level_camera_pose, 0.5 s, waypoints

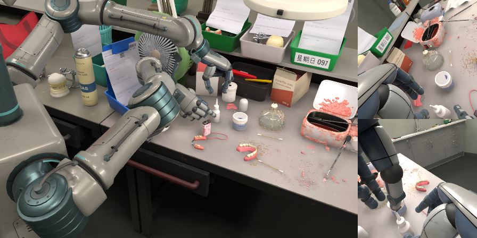R 93 635 937, 71 63 31, 36 5 -93, 23, tips 15 18 122, 15 77 123, 6 36 87, -9 32 78, -18 32 70. L 120 573 959, -1 100 0, -97 0 -23, 26, tips 15 -27 122, 24 -68 123, 6 -68 123, -8 -32 78, -18 -32 70. Camera 694, 0 58 81, 100 0 0
R523659484571563531536505407023t500500500i500500500m500500500r500500500l500500500 L530643490499600500403500477026t500500500i500500500m500500500r500500500l500500500

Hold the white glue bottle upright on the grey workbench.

R526662486572563530535505407019t500503500i500497500l500501500 Lt501501501r500501500l500499500
